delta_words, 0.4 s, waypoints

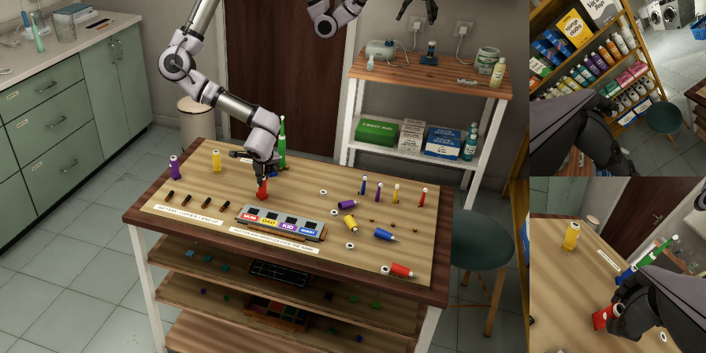R -8 861 1199, 1 100 0, 18 0 98, 24, tips 15 27 124, 22 65 126, 5 66 125, -11 40 66, -27 37 60. L 546 492 1681, 0 100 0, -93 0 36, 96, tips 15 12 123, 26 -105 124, 5 -106 125, -16 -106 122, -40 -102 103. Base. Camera 953, 0 58 82, 100 0 0

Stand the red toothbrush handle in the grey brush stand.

R down 4 tipaway 0 close 18t501513497i499492498m500493498r500500497l500500498 L right 0 B500500500
